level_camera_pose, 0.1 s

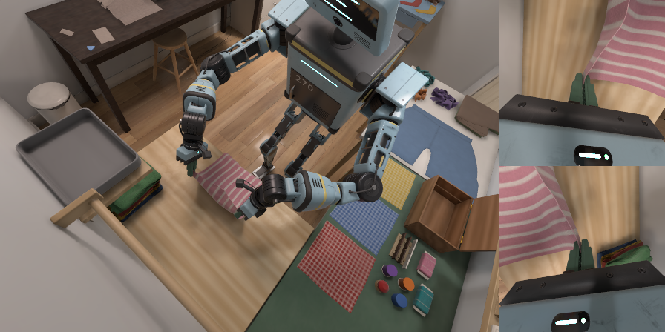R -113 800 384, -7 90 -44, -60 -39 -70, 2. L 73 803 230, -42 90 -13, 58 38 72, 2. Base. Camera 1709, 12 87 47, 99 -14 0
R472700346493590456440461430002 L518701308458590487558538572002 B500500500

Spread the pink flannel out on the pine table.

R477698354490588453442456431000 L523699315455588483557543570000
